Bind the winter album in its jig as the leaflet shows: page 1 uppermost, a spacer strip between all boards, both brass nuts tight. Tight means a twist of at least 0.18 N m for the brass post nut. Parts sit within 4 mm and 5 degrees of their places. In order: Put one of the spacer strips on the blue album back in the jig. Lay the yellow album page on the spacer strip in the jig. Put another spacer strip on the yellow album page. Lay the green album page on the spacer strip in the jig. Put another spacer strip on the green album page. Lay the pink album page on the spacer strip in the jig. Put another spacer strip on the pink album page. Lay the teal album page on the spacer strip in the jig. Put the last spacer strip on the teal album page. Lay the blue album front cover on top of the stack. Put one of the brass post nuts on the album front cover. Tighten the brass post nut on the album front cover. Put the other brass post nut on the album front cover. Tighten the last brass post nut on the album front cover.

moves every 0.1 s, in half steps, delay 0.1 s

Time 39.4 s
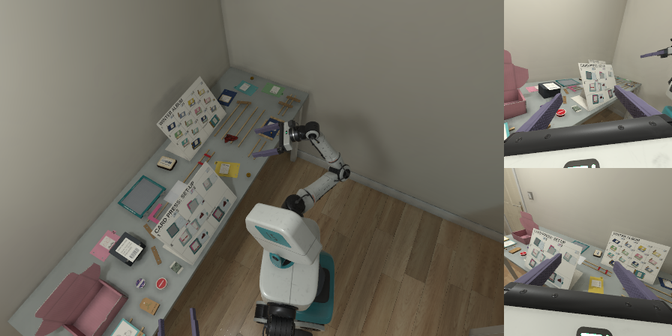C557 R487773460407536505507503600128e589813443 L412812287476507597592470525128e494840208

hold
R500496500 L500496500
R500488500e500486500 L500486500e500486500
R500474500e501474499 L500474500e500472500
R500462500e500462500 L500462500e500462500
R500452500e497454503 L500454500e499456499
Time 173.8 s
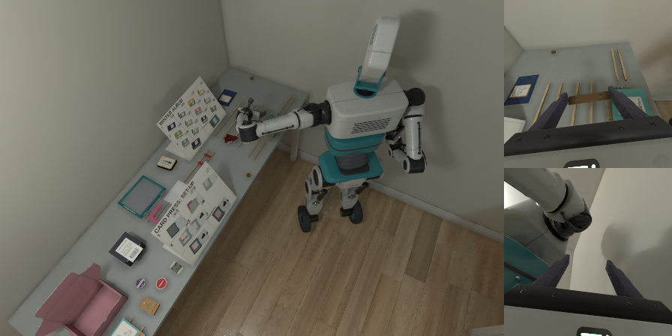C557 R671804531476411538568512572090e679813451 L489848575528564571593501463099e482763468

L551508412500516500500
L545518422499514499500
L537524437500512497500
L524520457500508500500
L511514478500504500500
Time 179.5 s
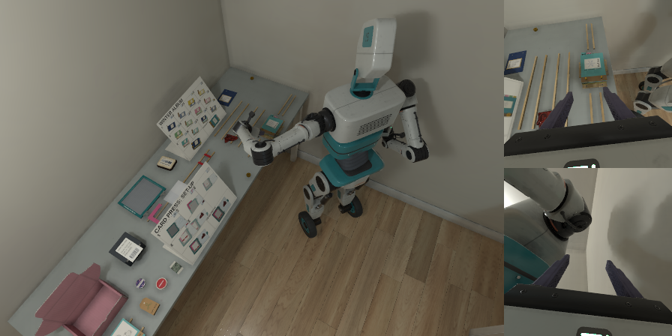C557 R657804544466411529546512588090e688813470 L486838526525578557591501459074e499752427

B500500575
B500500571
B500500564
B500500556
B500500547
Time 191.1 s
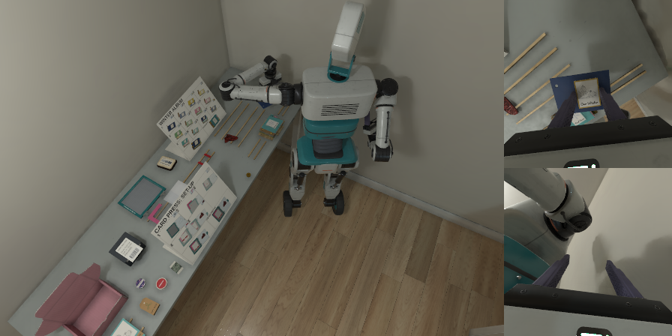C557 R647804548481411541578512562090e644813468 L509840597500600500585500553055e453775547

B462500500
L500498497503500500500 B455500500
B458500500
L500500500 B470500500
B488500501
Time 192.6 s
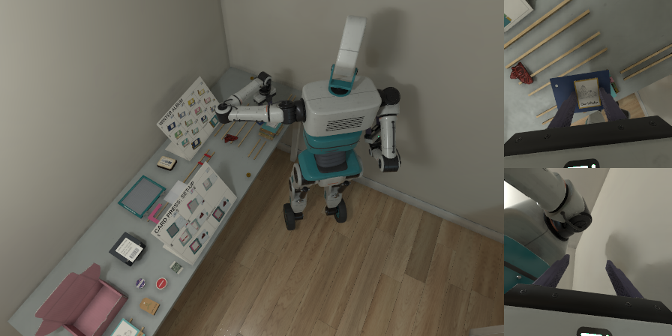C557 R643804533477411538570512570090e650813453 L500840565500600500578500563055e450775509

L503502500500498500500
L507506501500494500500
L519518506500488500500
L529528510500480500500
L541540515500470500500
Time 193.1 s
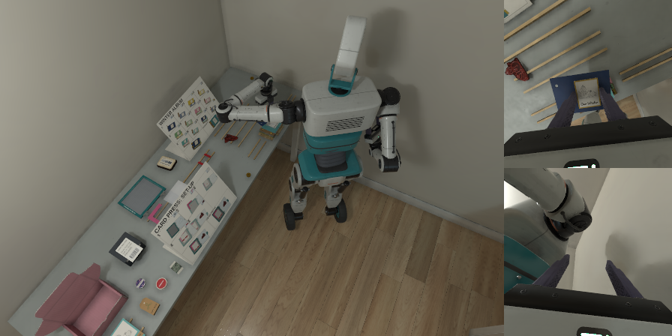C557 R643804533477411538570512570090e650813453 L503843565500600500573500568055e451776511

L549548517499464499500
L545544516499466499500
L535534512501474499500
L520520507501484499500
L511510502500492500500
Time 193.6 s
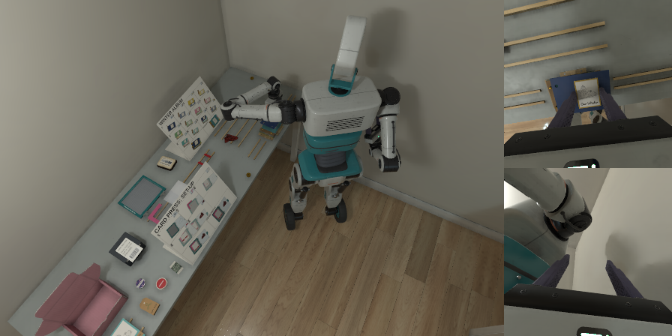C557 R643804533477411538570512570090e650813453 L514854569501600499551500586055e455785521

hold
hold
hold
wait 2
L495502493
L492502485
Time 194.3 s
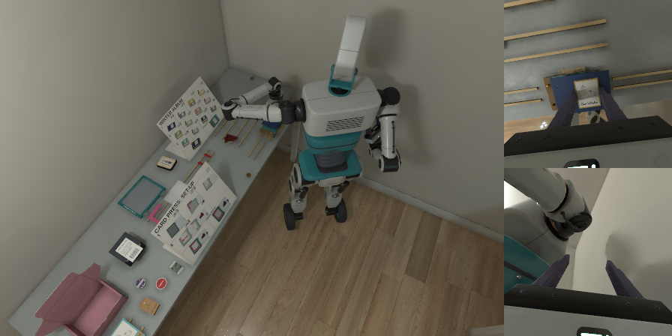C557 R643804533477411538570512570090e650813453 L515854569501600499549501587055e456786522

L484504470
L479508463
L487512472
L494516489500500500500
L499516499
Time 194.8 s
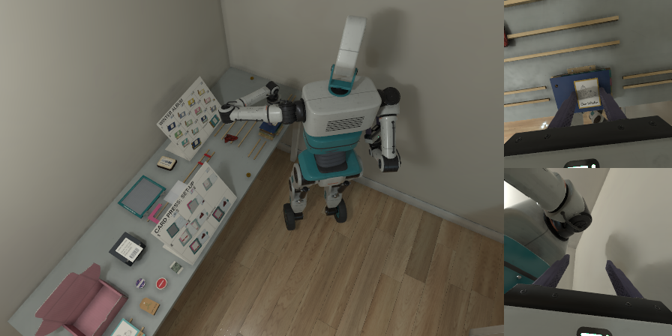C557 R643804533477411538570512570090e650813453 L511856563501600499549500587055e453784515

L500512500
hold
hold
hold
L500506500
L499512501500500500514
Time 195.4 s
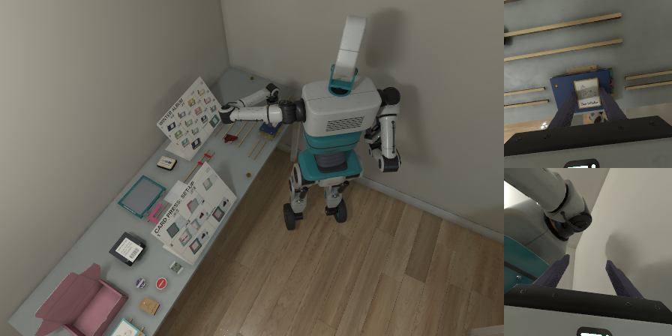C557 R643804533477411538570512570090e650813453 L511859562501600499549500587055e453784515

L500510500
hold
hold
hold
hold
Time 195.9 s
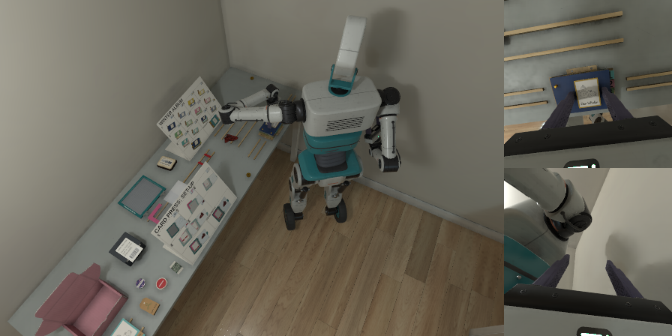C557 R643804533477411538570512570090e650813453 L511860562501600499549500587069e453785515

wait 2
L500490500
L497480503
L494460516503504503500
L488446532505510507493
L477458565508518512500
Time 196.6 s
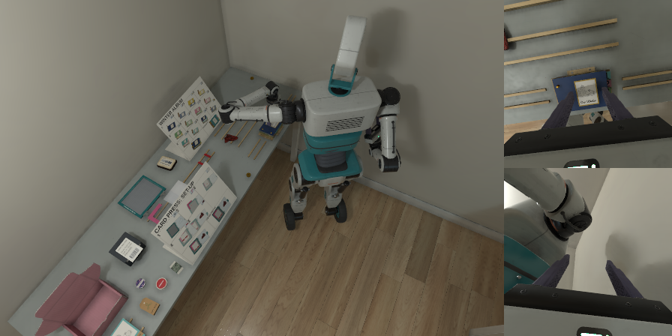C557 R643804533477411538570512570090e650813453 L510854565499600501551499586069e453784515

L466480596511526518487
L461492610515528519500e519504551
L461496613518530519495e518500546
L463498614520530520500e516502539
L464500615521530519494
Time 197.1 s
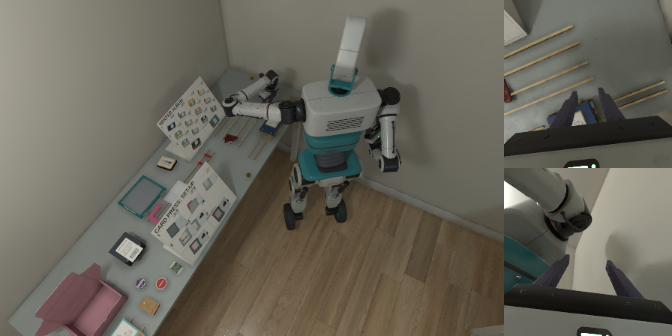C557 R643804533477411538570512570090e650813453 L501849591485598515571500571051e457784527

L463500614522530517500
L463498617524532516500
L464498615525532514500
L466498617525530514500
L467498615526530513500
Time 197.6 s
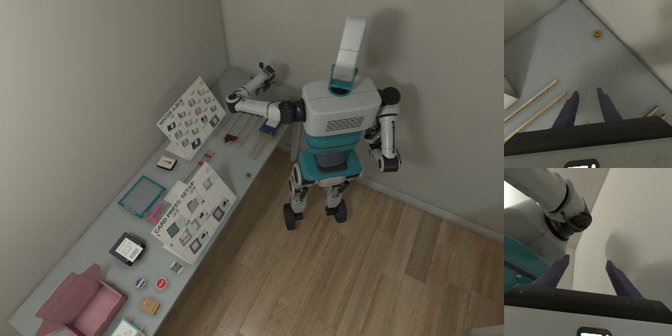C557 R643804533477411538570512570090e650813453 L491849622479590538588500548045e461785535

L467498615528532511497
L469502614527532508500e511506515
L469504614527532505500e514506520
L471510614527530505500e521512524
L473516609527530505500
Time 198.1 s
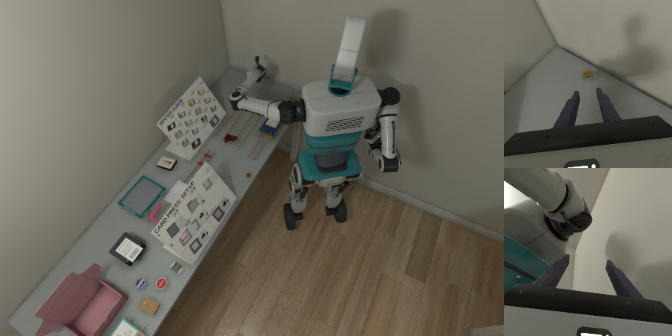C557 R643804533477411538570512570090e650813453 L482849654487577563598500521042e465787540

L477524595524526503500
L479528575520520502500
L487524548516514500500
L492516525
L495508509504502501500
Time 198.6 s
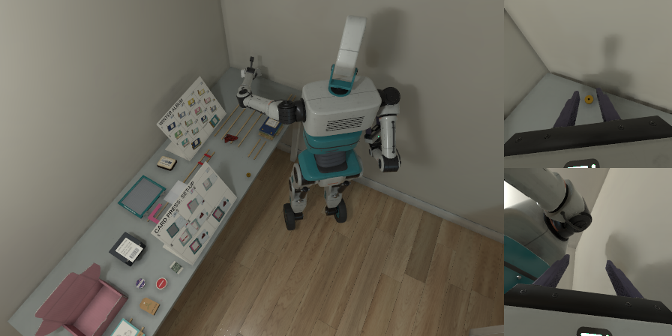C557 R643804533477411538570512570090e650813453 L478855673499565576600500501042e474792549

hold
L500502500
hold
hold
hold
L500508503
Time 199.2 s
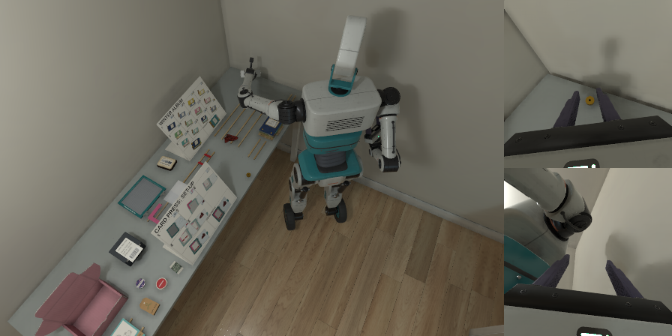C557 R643804533477411538570512570090e650813453 L477856674499564577600500501042e475793550

L500520506
L501536508
L499546510
L501538508
L499524504
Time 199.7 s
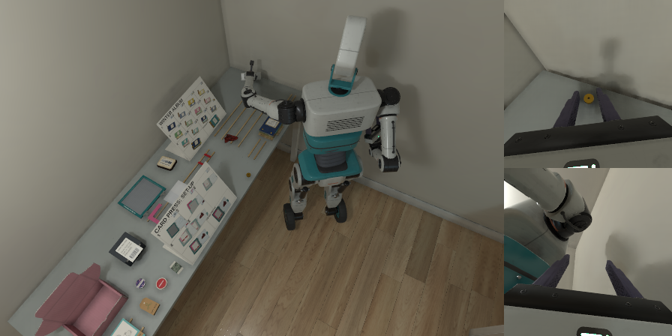C557 R643804533477411538570512570090e650813453 L477864676499564577600500501042e480796553

L497510503
hold
hold
L500500500500500500460
L500500500500500500460
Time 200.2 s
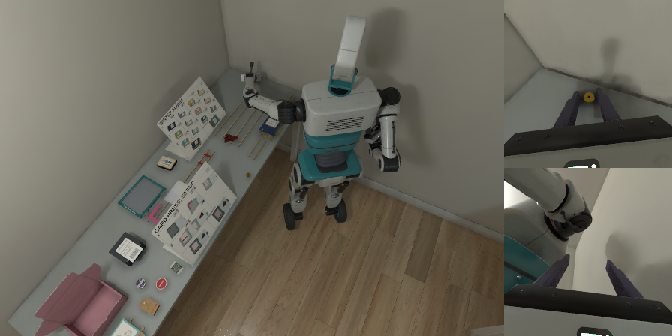C557 R643804533477411538570512570090e650813453 L477866677499564577600500501042e483798554

L500500500500500500460
L500500500500500500471
hold
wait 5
L500492500
L500480500
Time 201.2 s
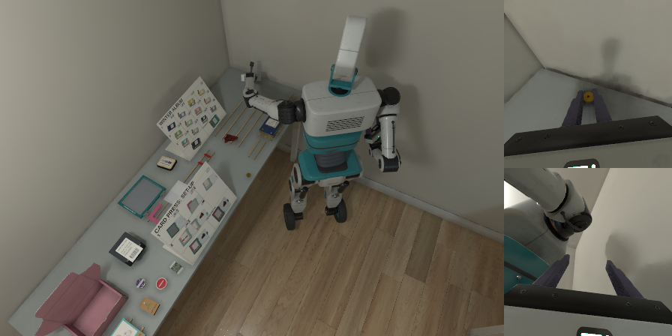C557 R643804533477411538570512570090e650813453 L477866677499564577600500501022e483798554

L501454499
L503432497500502500500
L514422491499508499500
L530424478499514499500
L554444457500528500500
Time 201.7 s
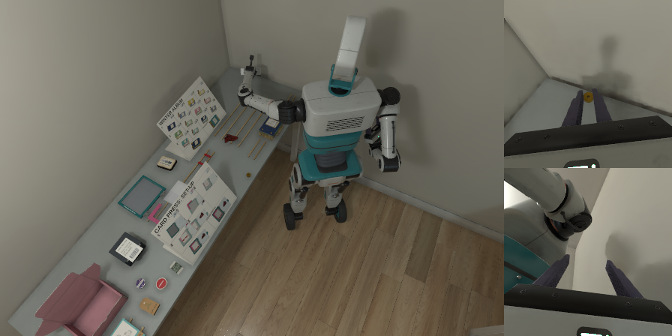C557 R643804533477411538570512570090e650813453 L479851675502564577600500498022e476791551

L576464439501540499500
L586476430501546499500
L591478428500546500500e466486460
L591480428499546499500
L585482428499546499500
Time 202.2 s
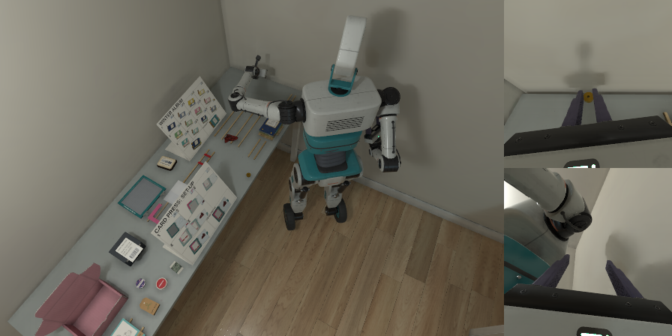C557 R643804533477411538570512570090e650813453 L500841658529564571593501462022e464787539

L570484439499540499500
L554488454500530497500
L535494472501518499500
L518496486500510500500
L508498494
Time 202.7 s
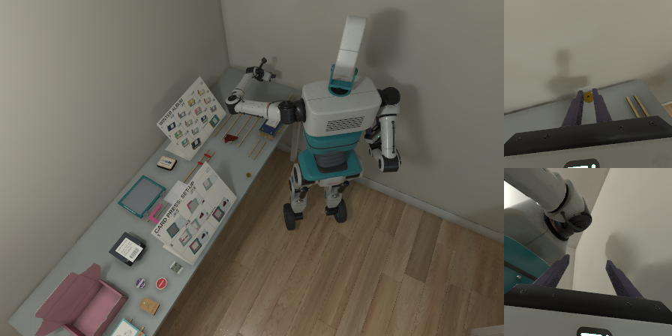C557 R643804533477411538570512570090e650813453 L514838646547564561579500439022e461786533

hold
hold
hold
B497500503
B488500512
B474499524
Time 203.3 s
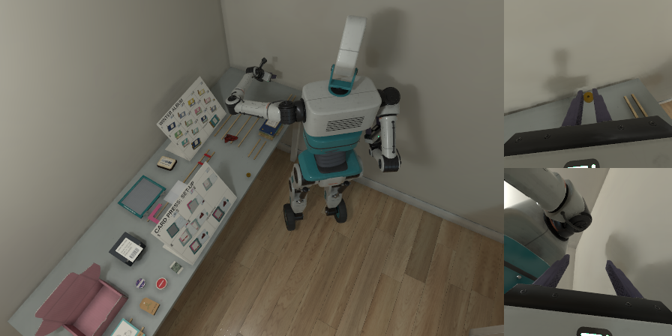C557 R643804533476411538570512571090e650813453 L514838644548564560579500438022e461786533

L498496496 B460499536
B450498546
L498498496 B444497552
R500500500 B440497556
L500498500 B439497557
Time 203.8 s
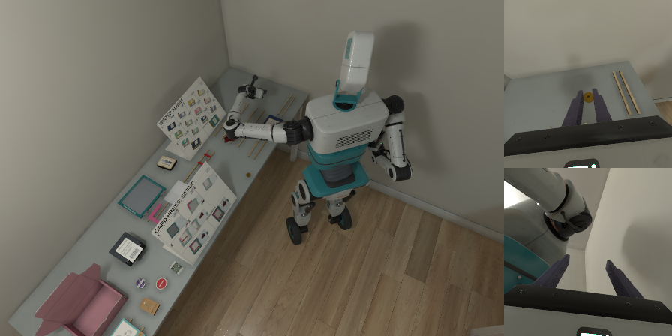C557 R642804517471411534557512581090e660813441 L496838606537564567587500451022e461786492

B442497554
L500500500 B449498548
B458498540
B469499529
L502502504 B482499517
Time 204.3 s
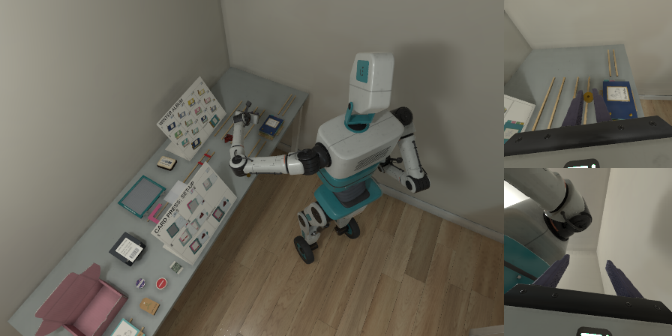C557 R643804498465411528542511590090e676813427 L484837559524564573595500468022e471786439

hold
L500504506
hold
hold
hold
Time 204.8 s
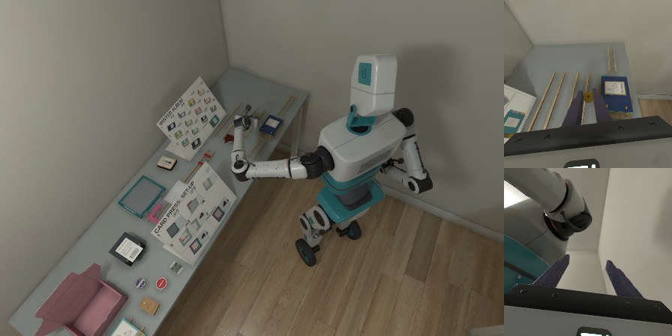C557 R644804497464411527540512591090e678813425 L484838556523564573595500470022e473786432

hold
hold
L501504499500502500500
L500512497500506500500
L501530493500512500500
L504548490500518500500
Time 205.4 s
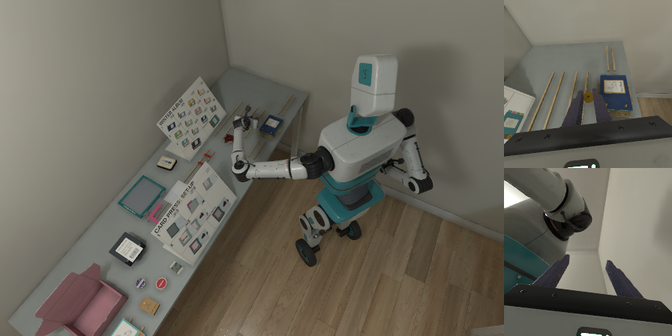C557 R644804497464411527540512591090e678813425 L484840555525564572594500467022e474787432

L503554487500522500500
L503552487500522500500
L502536491500516500500
L501518496
L500506497499502501500
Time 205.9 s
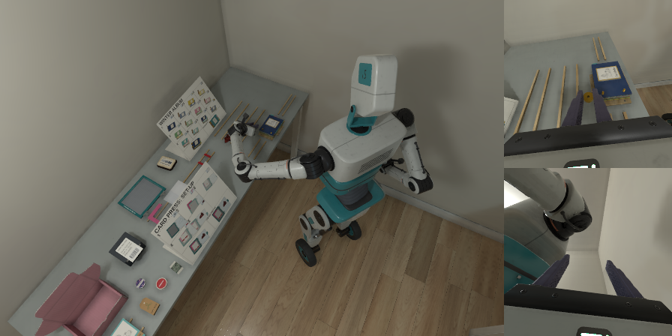C557 R644804497464411527540512591090e679813425 L485852552538564567587500451022e477795435

hold
hold
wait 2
L511502499
L527502500
L547504499
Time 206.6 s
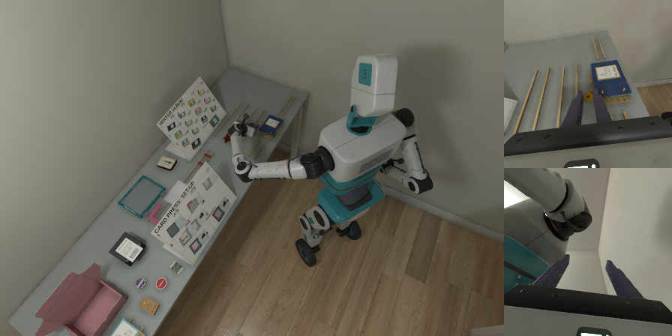C557 R644804497464411527540512591090e679813425 L486852552538565566587500451022e477794435

L559506499501500499500
L544512499
L518518500
L503518500
L500514500
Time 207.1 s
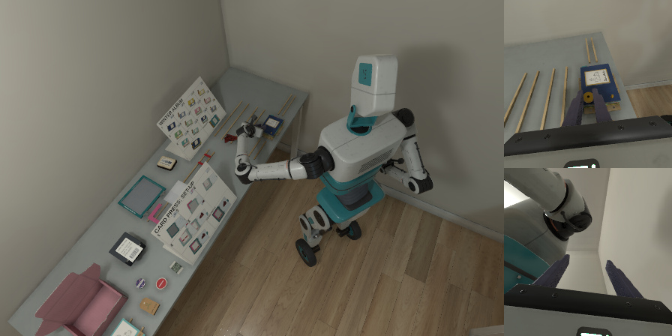C557 R644804497464411527540512591090e679813425 L496855552538564567587500451022e477796434

hold
hold
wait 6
L497502500499500501514
hold
hold
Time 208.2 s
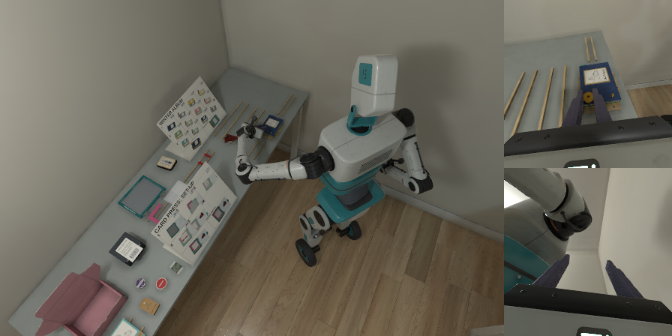C557 R644804497464411527540512591090e679813425 L496857552538564567587500451022e477796434

hold
hold
hold
hold
L504498501496500502500
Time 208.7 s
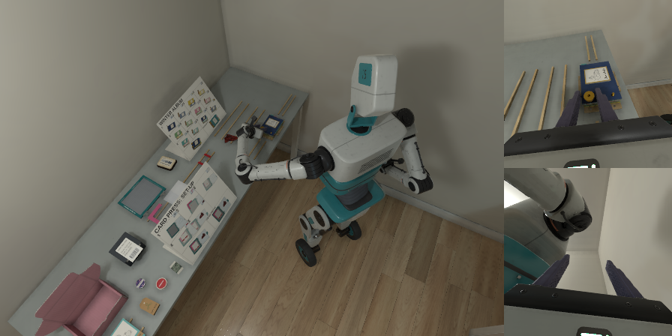C557 R644804497464411527540512591090e678813425 L496857552538564567587500451036e477796434

L503498500489498506500
L501498501479488511500
L499496504470476513500
L499494504465462512500
L497496503465450512500e506476548
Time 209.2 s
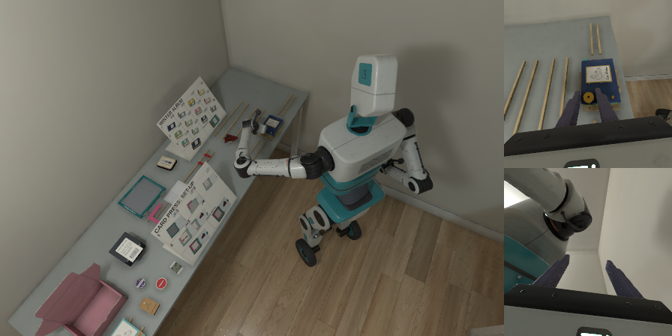C557 R644804497464411527540512591090e679813425 L496856552524578557593499462036e476790439

L495496503466440508500
L492496503466426502500
L490496502467416498500
L492498501470412495500
L491500498474412490500
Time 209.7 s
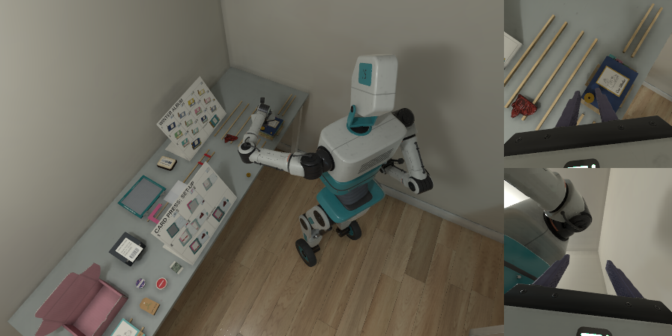C557 R644804497464411527540512591090e678813425 L494855553492594534596499527036e480785455

L493500496479412487500
L493500493482410487500
L495500493485410484500
L499502492491410484500
L504502490495410485500
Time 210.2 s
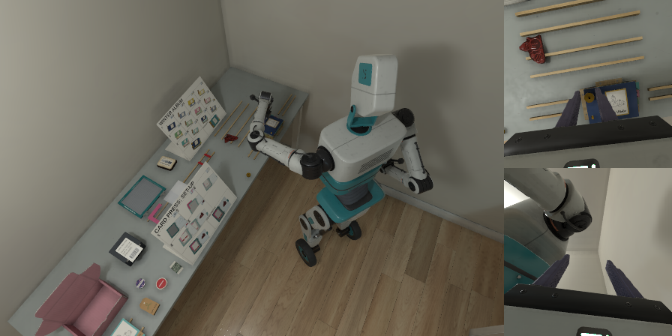C557 R644804497464411527540512591090e678813425 L493855552489599506543499590036e491784472

L509504492498410485500
L511504497499410486500
L511504499501408490500
L507504501501408493500
L503506500501410496500
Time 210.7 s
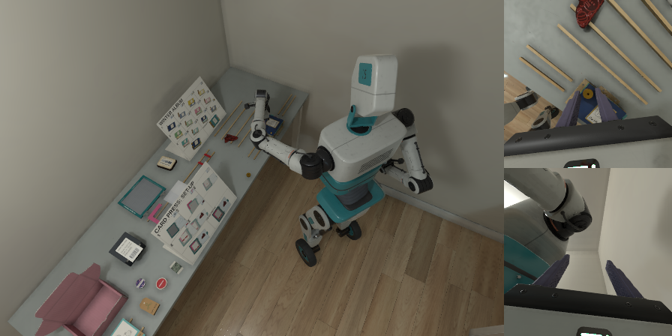C557 R644804497464411527540512591090e678813425 L495856550499600500460500591036e494786475

L500508500501414499500
L500508500500422500500
L500506500500438500500
L500506500500456500500
L500508500500474500500
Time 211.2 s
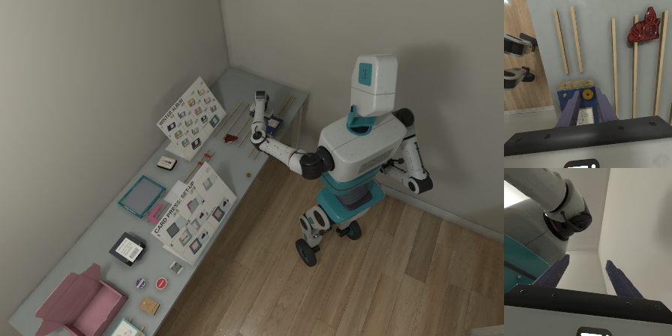C557 R644804497464411527540512591090e678813425 L495858550500600500410500544036e495789475

L500508500500486500463
hold
hold
hold
hold
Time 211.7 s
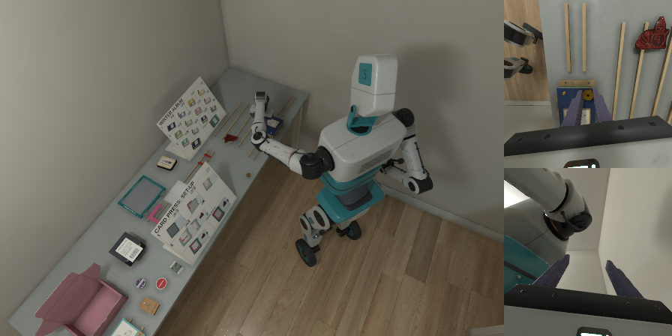C557 R644804497464411527540512591090e678813425 L495859550501600500406500535023e495790475

hold
L499500501500512500500
L499500501500546500500
L497502500501580501500
L499502499501602501500
L499502499500612503500
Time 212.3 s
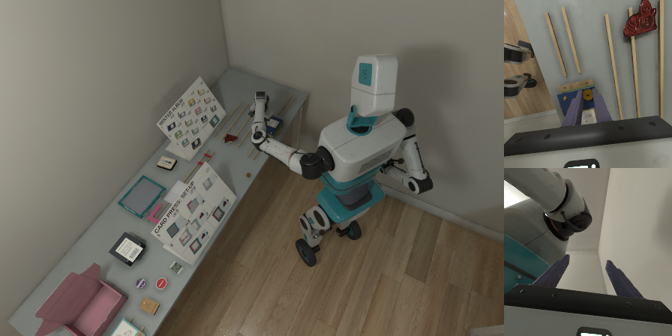C557 R644804497464411527540512591090e678813425 L495859550501600501423500563023e495789475

L499502499500616503500
L499502499500618500500
L499502499500618500500
L500502500501618501500
L499502499501618501500
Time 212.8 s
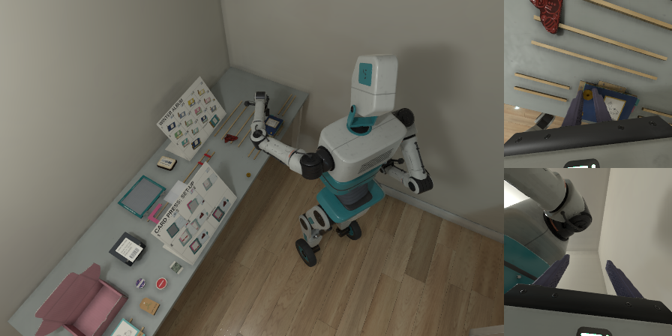C557 R644804497464411527540512591090e679813425 L495859551501600500520500598023e494787475

L499502499501618501500
L499502499500618500500
L499502499499618501500
L499502499501618501500
L499502499500618500500
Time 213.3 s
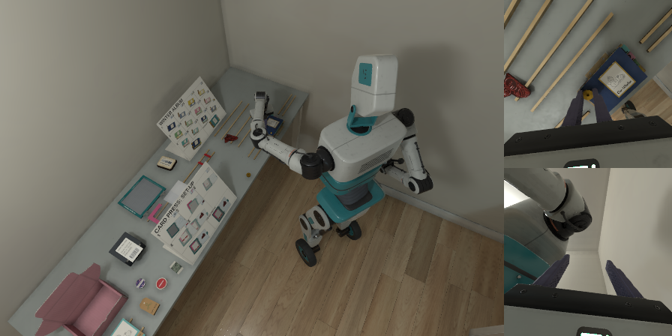C557 R644804497464411527540512591090e678813425 L495859551500600500597500525023e494785476

L499502499500618500500
L499502499500618503500
L499502499501618501500
L499502499500618500500
L497502500499618501500
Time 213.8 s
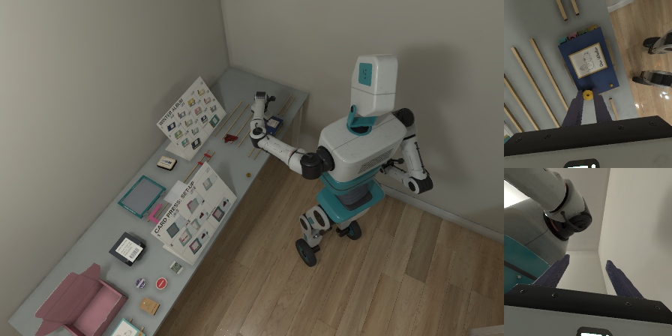C557 R644804497464411527540512591090e678813425 L496859551500600501565500424023e493783475

L497502500499618501500
L497502500501618501500
L497502500501618501500
L497502500501618501500
L497502500501614501500
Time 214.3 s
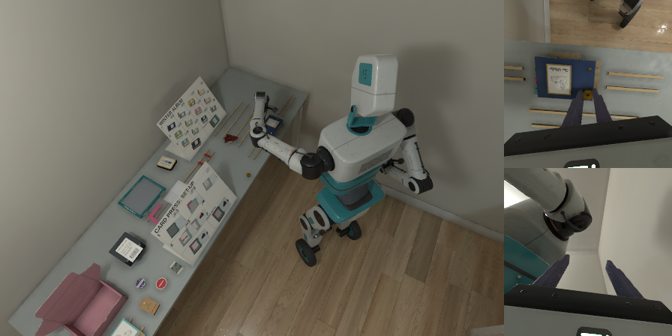C557 R644804497464411527540512591090e678813425 L496859550501600500461501408023e493782476

L497502500501604501500
L497502500501584501500
L497502500500546500500
hold
hold
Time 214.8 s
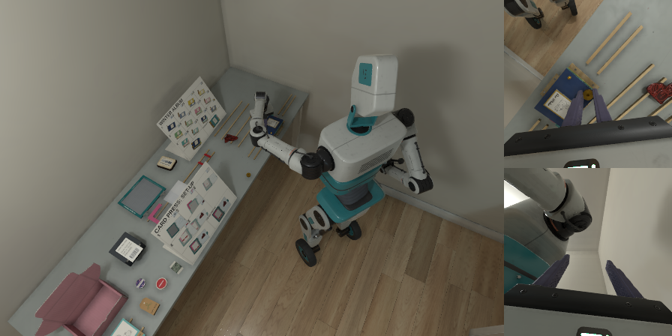C557 R644804497464411527540512591090e678813425 L495859550501600500406501466023e493781476

L499502501500500500500
hold
L497502500501500501512
hold
L497502500500498500500
hold
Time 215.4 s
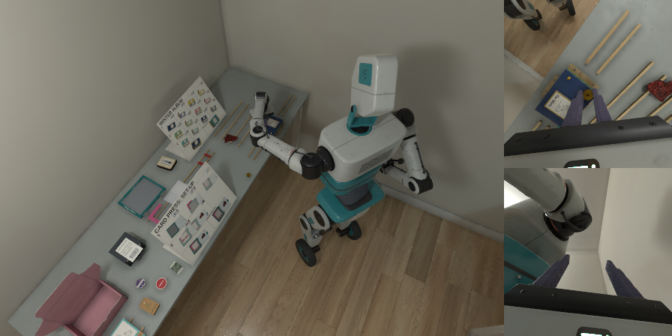C557 R644804497464411527540512591090e678813425 L496859550500600501406501467023e493781476

hold
L501500501
hold
L501498501500476500500
L501498501500444500500
L501498501500414500500
